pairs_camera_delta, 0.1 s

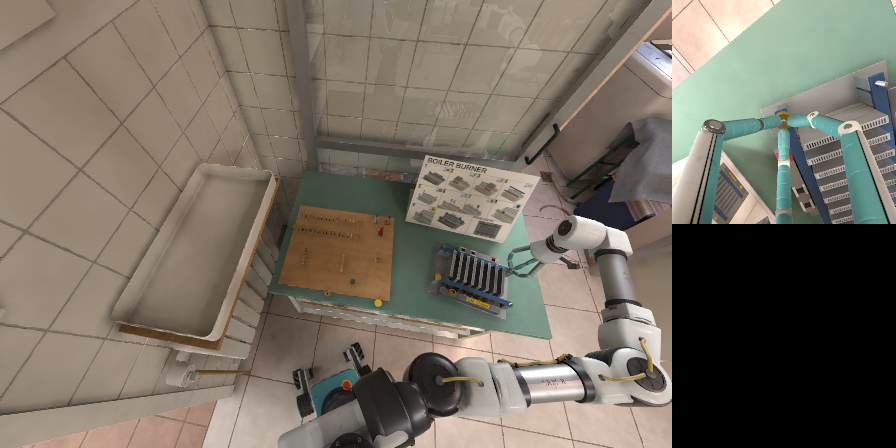R 676 167 954, 0 50 86, -96 24 -14, 9, tips 0 -11 199, 9 5 200, -10 6 200. Base. Camera 991, -1 -50 -86

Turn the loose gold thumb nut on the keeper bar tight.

position x=+0 y=+0 z=+0 rotation rx=-0.3 ry=-18.1 rz=-31.1 grip=-1 thumb thumb_x=+0 thumb_y=+0 thumb_z=+0 index index_x=+0 index_y=+0 index_z=+0 middle middle_x=+0 middle_y=+0 middle_z=+0 | base forward=+0 left=+0 turn_left=+0.0
